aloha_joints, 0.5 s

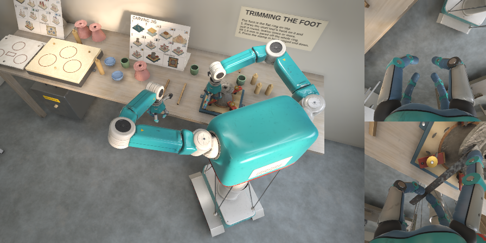R joints 105 21 -87 91 105 -74 -130, 385 45 161, -2 3 -100, -78 -63 0, 8, tips 0 -10 111, 91 0 113, 0 11 111, -88 0 115. L joints 108 96 -107 127 -77 74 -70, 353 376 188, 0 1 -100, -46 -89 -1, 40, tips 0 27 123, 27 0 123, 0 -26 123, -26 0 123. Torso joints 391. Base. Camera -333 483 1256, 49 -17 -86, -34 -94 0
[1.878, 1.675, -1.866, 2.218, -1.351, 1.297, -1.230, 0.31, 0.000, 0.027, 0.123, 0.027, 0.000, 0.123, 0.000, -0.026, 0.123, -0.026, 0.000, 0.123, 1.841, 0.368, -1.522, 1.593, 1.828, -1.296, -2.276, 0.06, 0.000, -0.010, 0.111, 0.091, 0.000, 0.113, 0.000, 0.011, 0.111, -0.088, 0.000, 0.115, 0.391, 0.000, 0.000, 0.000]

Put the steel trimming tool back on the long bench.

[1.878, 1.675, -1.866, 2.218, -1.351, 1.297, -1.230, 0.32, 0.000, 0.026, 0.123, 0.027, 0.000, 0.124, 0.000, -0.026, 0.124, -0.026, 0.000, 0.123, 1.851, 0.380, -1.505, 1.619, 1.841, -1.304, -2.265, 0.00, 0.000, -0.007, 0.108, 0.089, 0.000, 0.114, 0.000, 0.005, 0.107, -0.092, 0.000, 0.112, 0.391, 0.000, 0.000, 0.000]
